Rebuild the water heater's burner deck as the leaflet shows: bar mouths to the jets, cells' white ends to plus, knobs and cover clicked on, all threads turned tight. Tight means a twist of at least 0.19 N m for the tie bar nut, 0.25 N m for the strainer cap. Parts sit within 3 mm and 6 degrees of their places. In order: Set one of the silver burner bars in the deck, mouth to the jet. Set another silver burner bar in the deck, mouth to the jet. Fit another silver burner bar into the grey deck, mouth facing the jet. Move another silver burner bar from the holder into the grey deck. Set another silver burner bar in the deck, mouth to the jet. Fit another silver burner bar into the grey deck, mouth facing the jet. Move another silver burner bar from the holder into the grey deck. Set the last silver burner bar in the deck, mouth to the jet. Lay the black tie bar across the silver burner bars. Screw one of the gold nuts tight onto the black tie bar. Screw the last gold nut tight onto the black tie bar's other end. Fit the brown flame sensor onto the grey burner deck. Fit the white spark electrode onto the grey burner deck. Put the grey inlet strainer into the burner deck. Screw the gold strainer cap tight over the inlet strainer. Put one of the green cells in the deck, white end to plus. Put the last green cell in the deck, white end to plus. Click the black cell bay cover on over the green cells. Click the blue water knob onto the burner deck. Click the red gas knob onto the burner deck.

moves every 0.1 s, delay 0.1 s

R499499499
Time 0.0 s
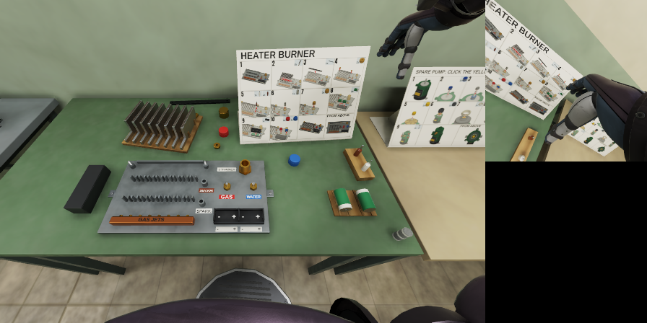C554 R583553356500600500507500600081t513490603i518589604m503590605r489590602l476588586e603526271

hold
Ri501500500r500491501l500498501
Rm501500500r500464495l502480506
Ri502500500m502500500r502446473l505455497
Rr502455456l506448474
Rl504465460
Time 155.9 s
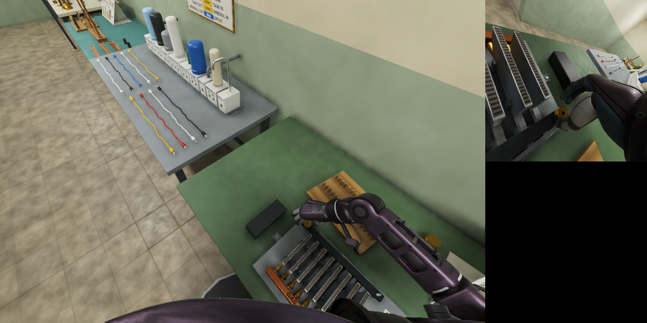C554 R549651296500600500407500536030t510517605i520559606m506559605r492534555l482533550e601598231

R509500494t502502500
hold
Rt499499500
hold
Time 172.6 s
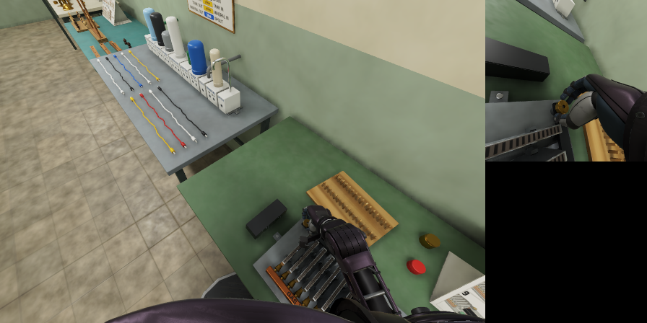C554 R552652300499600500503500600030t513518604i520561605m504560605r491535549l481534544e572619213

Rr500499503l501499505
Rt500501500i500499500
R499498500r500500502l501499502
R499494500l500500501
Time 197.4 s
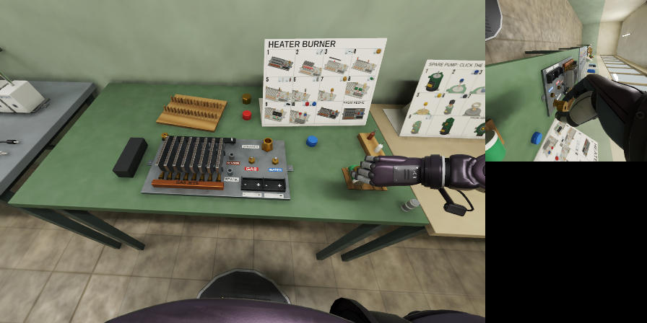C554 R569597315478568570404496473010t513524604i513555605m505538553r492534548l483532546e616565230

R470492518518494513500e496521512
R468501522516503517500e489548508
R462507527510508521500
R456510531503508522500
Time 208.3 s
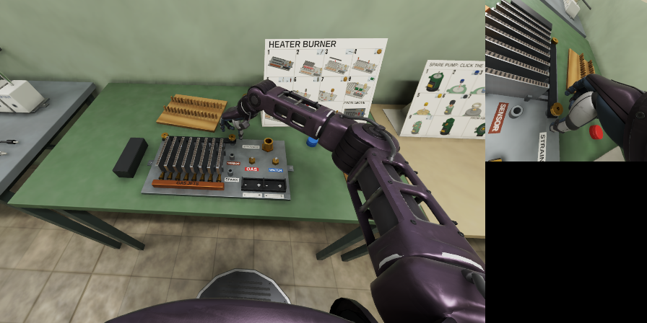C554 R491617366500600500416500555062t512497605i516584606m503559602r492534556l482533550e557570307

Rm502530503
Rm501513499
hold
Rt501510501i500491500m500488500
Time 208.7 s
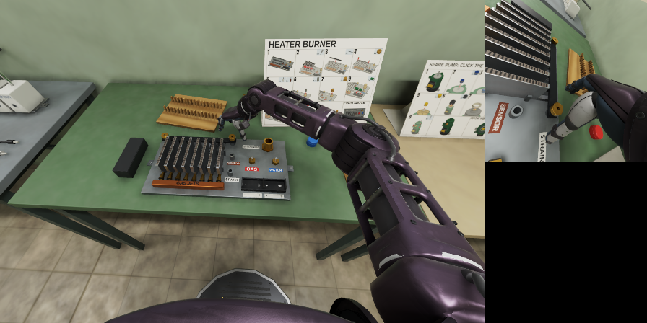C554 R491617366500600500416500555081t512490603i520586605m505589605r492534556l482533550e557570307

Rt500513501i500489500
Rt500514501i500490500m500488500
Rt500511500i500491499m500488500
Rt500512500i500489500m500488500
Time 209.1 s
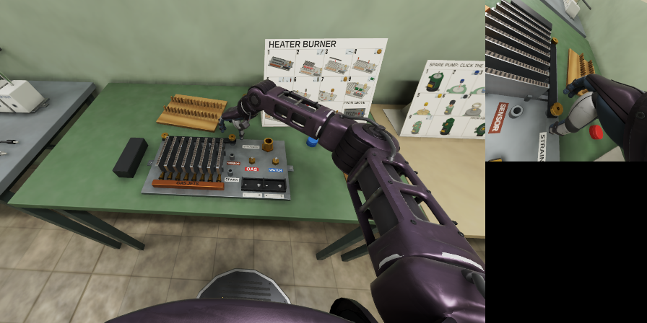C554 R491617366500600500416500555058t512504605i520574605m505575605r492534556l482533550e557570307

Rt500512500i500489500m500488500
Rt500501500i500499500m500499500
Rt500505499i500498499m500498499r500500499
Rt500503500i500495500m500496500r499500500
Rt500504500i500495500m500495500
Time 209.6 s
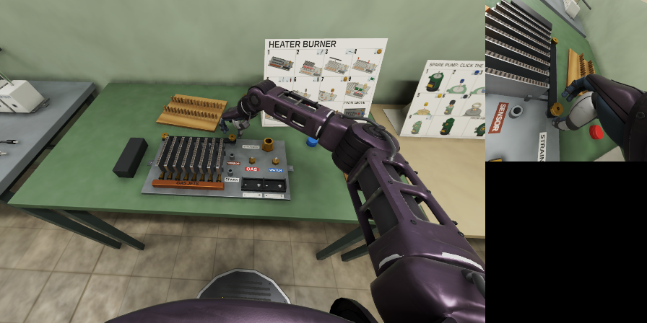C554 R491617366500600500416500555040t513513604i520566605m505566605r492534555l482533550e557570307

Rt500504500i500496500
Rt500506500i500498500m500498500
Rt500502500m500499500r501500500
Rt500504499i500497499m500497499
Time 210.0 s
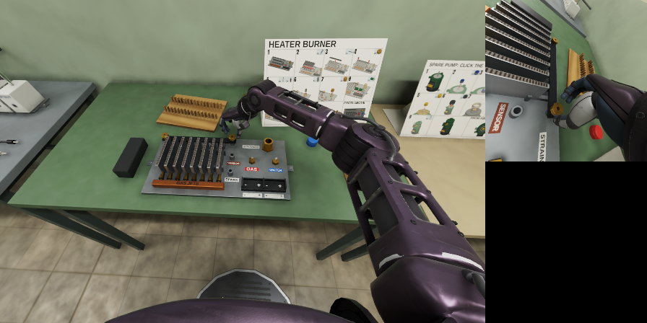C554 R491617366500600500416500555030t513519604i520561605m505561605r491533555l482533550e557570307

Rt500499500i500499500m500500501
Ri500501500m500501500
Ri500501501m500501501
hold
Rt500499500
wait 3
R498502499
R498506499
R498510498
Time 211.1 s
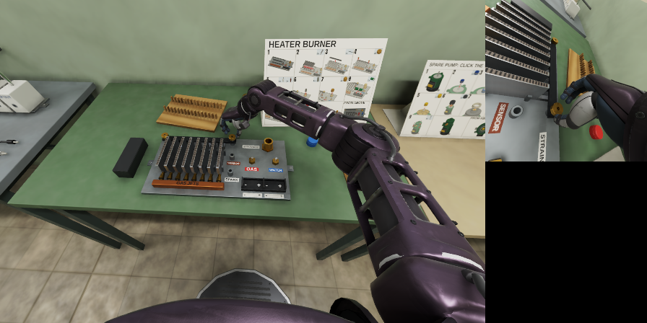C554 R491618366500600500416500555030t512518604i520560606m505561606r492533555l482533550e557571307

R499510498500501500500
R499508499
R499504499
hold
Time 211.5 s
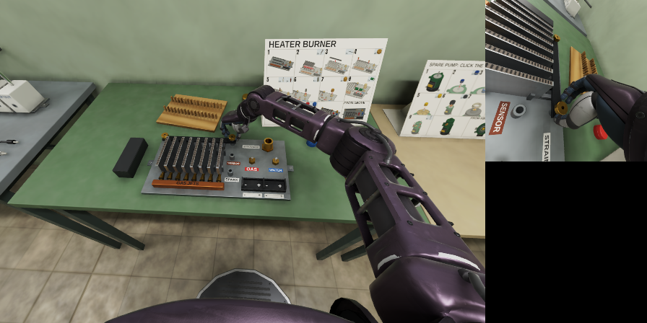C554 R491621366500600500417500555030t512518604i520560606m505561606r492533555l482533550e556573306

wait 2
Rt500501500i500499500m500499500
hold
R499500494
R498500483500499500500
R500500482
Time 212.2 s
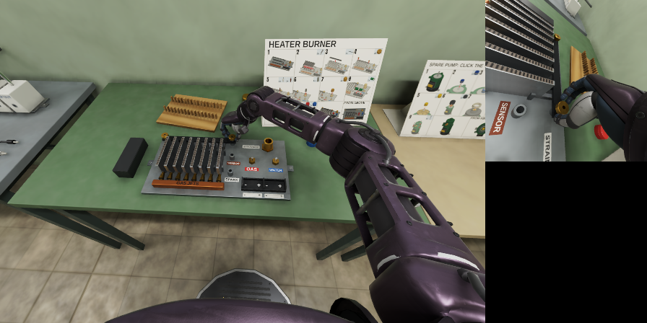C554 R491621365500600500417500555028t512519604i520559606m505560606r492533555l482533550e558573306

R506500498
R512500515m500497499
R516500523
R510500521m499493498
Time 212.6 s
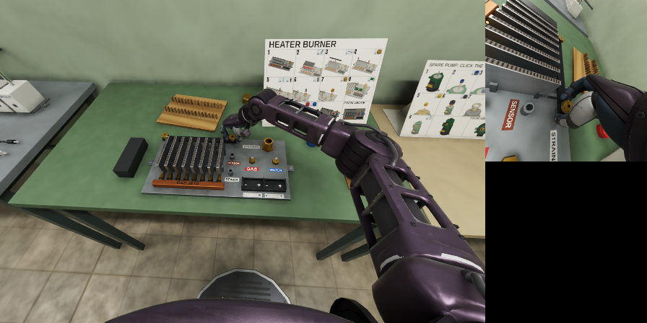C554 R493621365500600500416500554031t512519604i520561606m506563606r492533555l482533550e559573306

R496500517i499495499
R481499505i499495499m500499500
R472499485i500499499m500501500e494496502
R480499472
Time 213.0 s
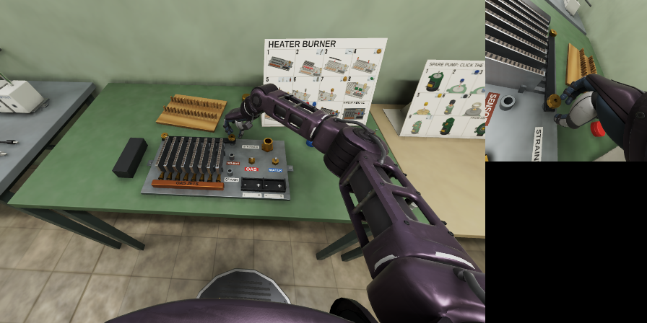C554 R491622370500600500416500555027t512519604i520558605m505558605r492533555l482533550e553572307

R497499469t504503500i500501500
R510499482t506507500
R516500501t502502500
R516501517
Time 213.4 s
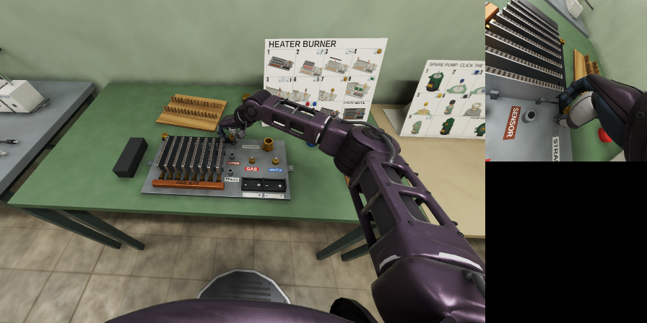C554 R490621361500600500416500555028t513520605i520559605m505560605r492533555l482533550e560572306

R517501524t499500500
R511501522m499494499
R497500518i499496500
R481499505i500496500m500499500
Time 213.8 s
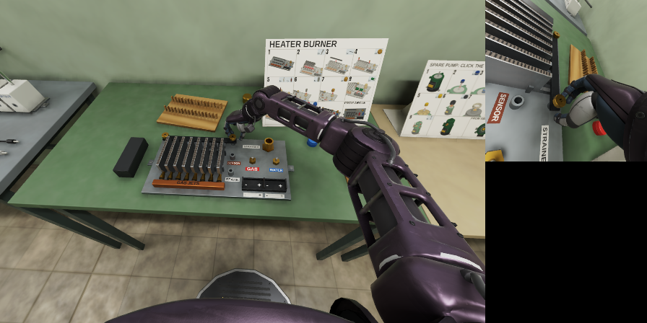C554 R495622369500600500416500555028t513520605i520561605m505559605r492533555l482533550e555572306

R472499485i500499500
R480499471m500501500
R497500468t504502500
R510499481t507507500e524498495
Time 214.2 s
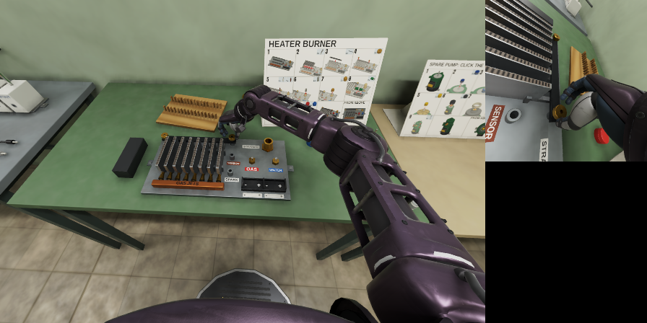C554 R488621364500600500416500554030t510516605i520559605m505559605r492533555l482533550e556572306

R516500502t502502500
R516500517
R517501524
R512501522m500494499
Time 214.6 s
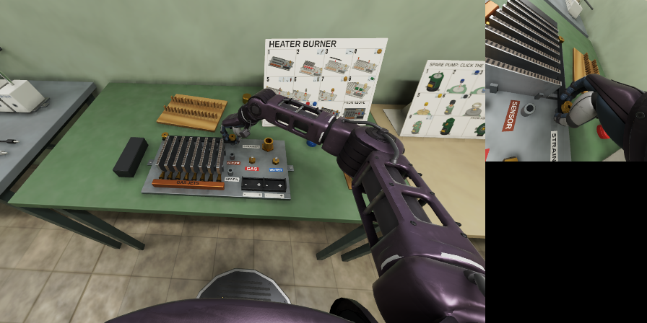C554 R493621365500600500416500554029t513520605i520560605m505563606r492533555l482533550e559572306

R497500518
R481499505i499496499m500499500
R472499485i500499500m500501500
R480500471
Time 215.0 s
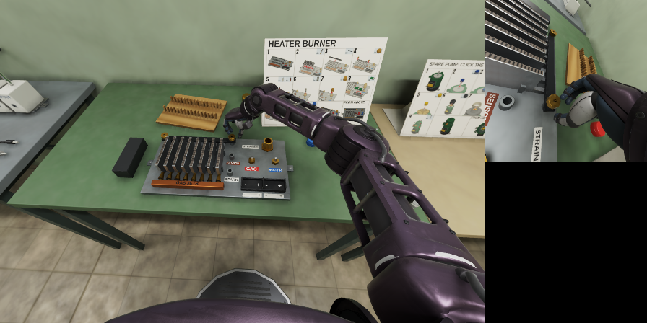C554 R491621370500600500416500555027t513520605i520559605m505558605r492533555l482533550e553571307

R497500468
R510499481t506507499
R516500502t501502499e511497498
R516500517
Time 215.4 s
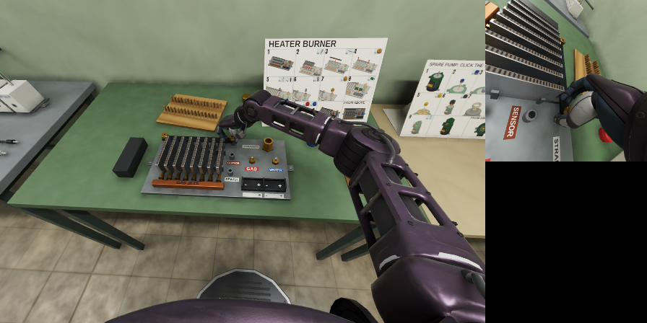C554 R490621361500600500416500555027t513520604i520559605m506560605r492533555l482533550e560572306

R517500524
R511501522m499494499
R497500518
R481500505i499496499m500499500
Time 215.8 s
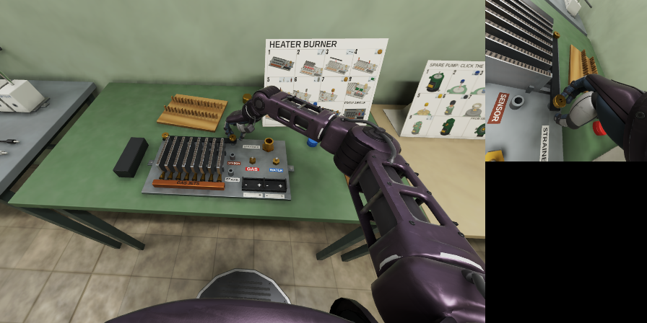C554 R495622369500600500416500554028t513520604i520561606m505559605r492533555l482533550e555572307

R473499485t500500501
R480500471
R497499469
R510499481t506507499i500501500
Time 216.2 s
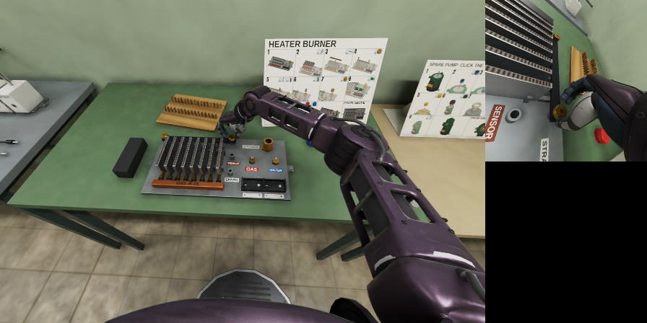C554 R488622364500600500416500554030t510516605i520558605m505559605r492533555l482533550e557572306

R516500502t502502499
R513500513
R508501512t499499500
hold
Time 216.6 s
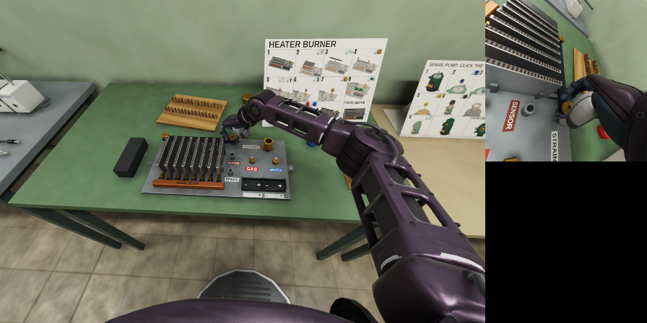C554 R493622364500600500416500554029t513520604i520559605m506563606r492533555l482533550e559572306

R502500500m499495499
Rm499494499
R502500500i500498500
R508500507i500497500m499493498
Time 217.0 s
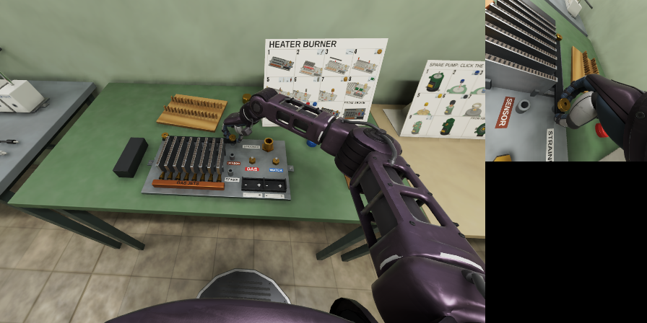C554 R493622365500600500416500554030t512519604i520561605m505563606r492533555l482533550e559572306

R512500515m500492498
R504500518i499495500e485496505
R488500513m501500500
R475499495m500503501
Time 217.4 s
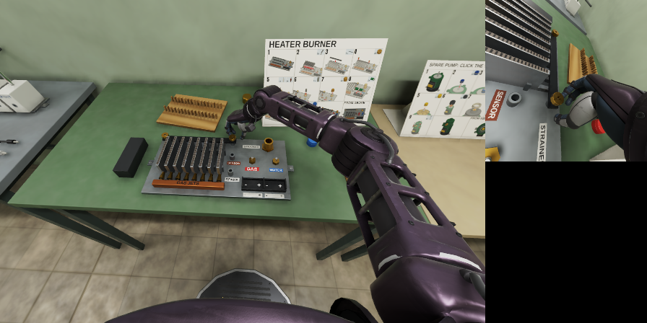C554 R494622370500600500416500554025t512519604i520559605m505555604r492533555l482533550e554571307

R473499476i500501500m500504501
R489499469
R504499472t506505500
R515500492
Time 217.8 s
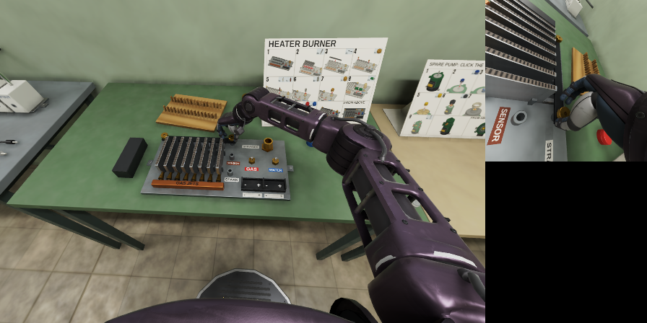C554 R488622363500600500416500554029t511517604i520558605m505559605r492533555l482533550e558571306

R516500510
R516500522
R516501524
R505501520m499494499
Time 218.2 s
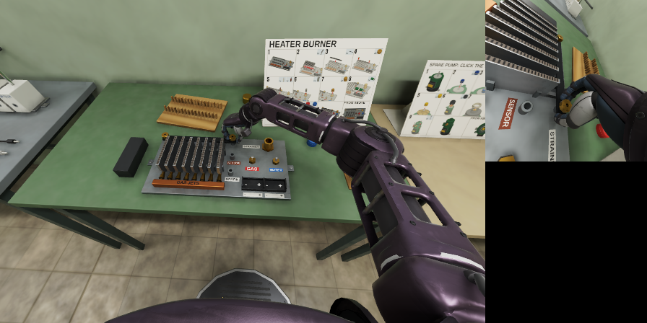C554 R494622366500600500416500554030t513519604i521562606m505562606r492533555l482533550e559571306

R489500513m500498500
R475499495e485496504
R473499477m500501500
R489499469m500501500
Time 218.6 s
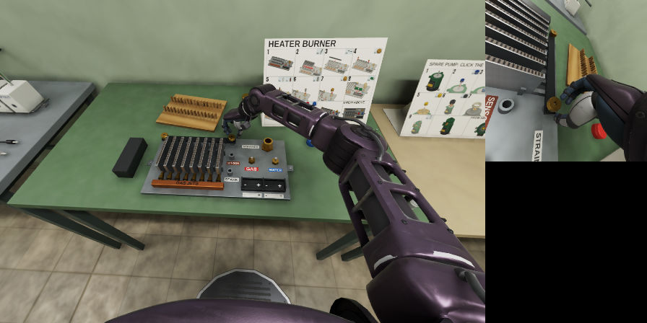C554 R490622369500600500416500555029t509517604i520559606m505558605r492533555l482533550e554570307

R504499472
R515500491t503504500
R516501510t501501500
R515500522
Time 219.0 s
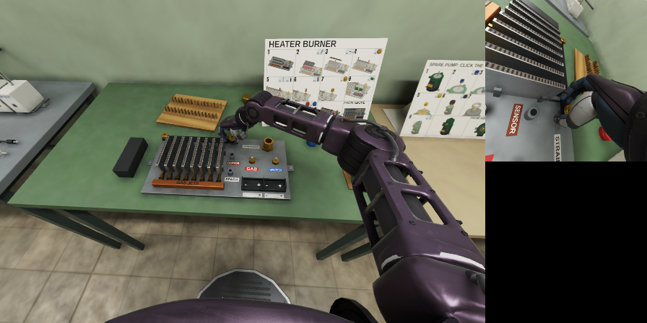C554 R491622362500600500416500554028t513519604i520559606m506561606r492533555l482533550e560571306

R516500525m499495499
R504500520t499500500
R489500513
R475499494m501500500
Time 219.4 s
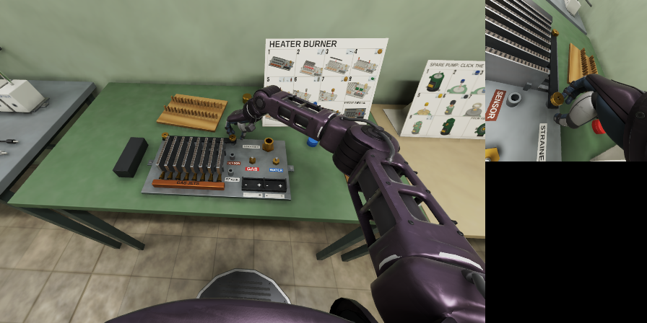C554 R494622370500600500416500554027t513520604i520560606m505559605r492533555l482533550e554571307

R474499476m500501500e502496501
R489499469
R504499472t507505500
R515500492
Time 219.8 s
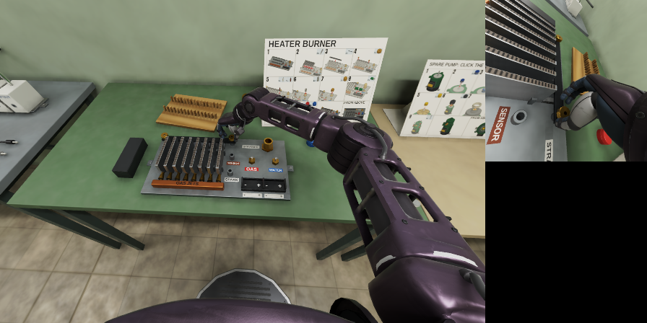C554 R488622363500600500416500554029t511518605i520559606m505559605r492533555l482533550e558570306

R516501510t501501500
R515501522m500499500
R516501524m499495499
R504500520m499494499
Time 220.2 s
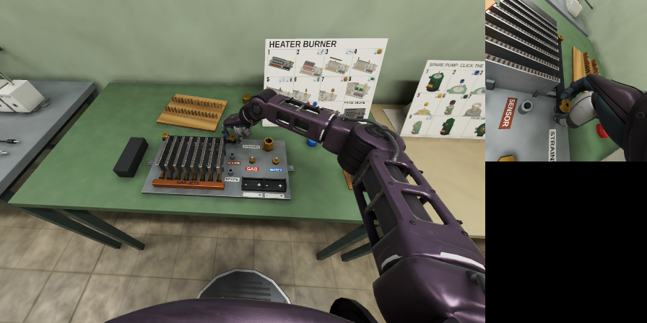C554 R494622366500600500416500554030t513520604i521562606m505562606r492533555l482533550e558571306

R489500513m500498500
R475499495
R474499477m500501500
R489499469m500501500e519496497
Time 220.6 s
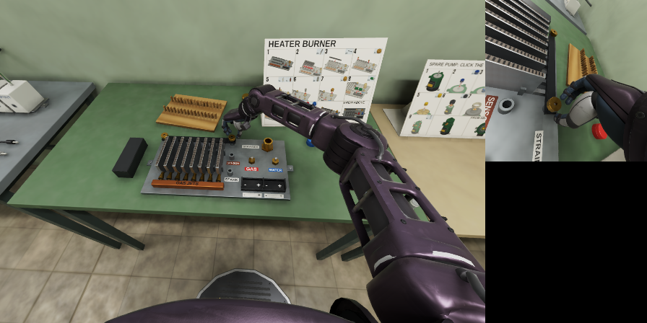C554 R490622369500600500416500555029t509517605i520559606m505558605r492533555l482533550e554571307

R504499472t506505500
R515499491
R516500510
R516501522
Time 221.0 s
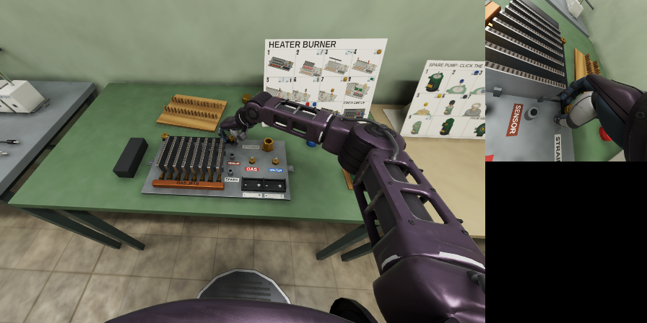C554 R491622362500600500416500554028t513519605i520559606m506562606r492533555l482533550e560570306

R516501524m499495499
R504501520
R489500513
R475499495m500500499
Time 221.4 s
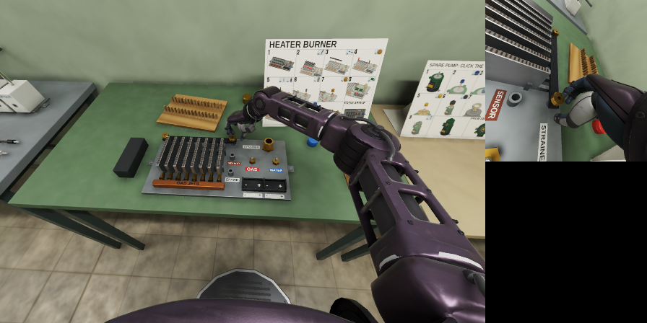C554 R494623370500600500416500554027t513520605i520560606m505559605r492533555l482533550e554571307

R473499477m500501500
R481499475
hold
Rt504506499
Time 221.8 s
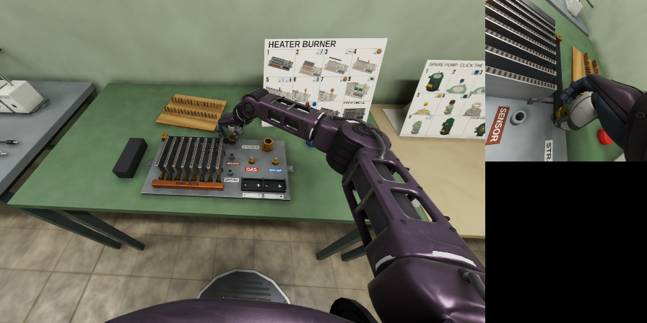C554 R486622364500600500416500554030t511517605i520559606m505559605r492533555l482533550e554570307

Rt501501500
hold
R503500495t499499500
R511499488e519495497
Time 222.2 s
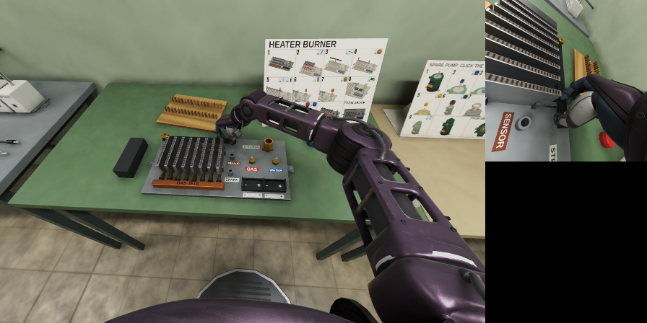C554 R486623364500600500416500555027t513520605i520559606m505559605r492533555l482533550e555571307

R517500490
R518499503
R515500516
R516500524m500497499
